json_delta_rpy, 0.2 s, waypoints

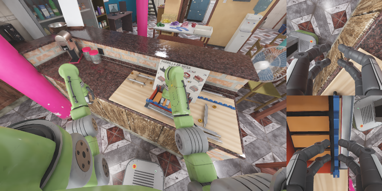R 519 -76 1109, 0 -1 -100, -94 33 0, 15, tips 18 -15 147, 18 16 146, -18 16 146, -18 -16 147. L 443 464 1111, 1 0 -100, 97 24 1, 13, tips 19 15 146, 18 -15 146, -18 -15 147, -18 15 146. Base. Camera 108 15 1673, 62 11 -78, 17 -99 0

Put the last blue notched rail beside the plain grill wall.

{"right": {"position": {"x": 9.5, "y": -28.9, "z": 8.0}, "rotation": {"roll": 0.0, "pitch": 0.1, "yaw": 0.0}, "thumb": {"thumb_x": 0.0, "thumb_y": 0.8, "thumb_z": 0.0}, "index": {"index_x": 0.0, "index_y": -0.2, "index_z": -0.7}, "middle": {"middle_x": 0.0, "middle_y": -0.6, "middle_z": -0.1}, "ring": {"ring_x": 0.0, "ring_y": 0.7, "ring_z": -0.5}}, "left": {"position": {"x": 0.1, "y": -0.6, "z": 0.3}, "rotation": {"roll": 0.1, "pitch": 0.0, "yaw": 0.0}, "grip": 0.10, "thumb": {"thumb_x": 0.0, "thumb_y": 0.1, "thumb_z": 0.0}, "index": {"index_x": 0.0, "index_y": 0.4, "index_z": 0.7}, "middle": {"middle_x": 0.0, "middle_y": 0.5, "middle_z": 0.3}, "ring": {"ring_x": 0.0, "ring_y": 0.1, "ring_z": 0.0}}, "base": {"forward": 0.0, "left": 0.2, "turn_left": 0.0}}
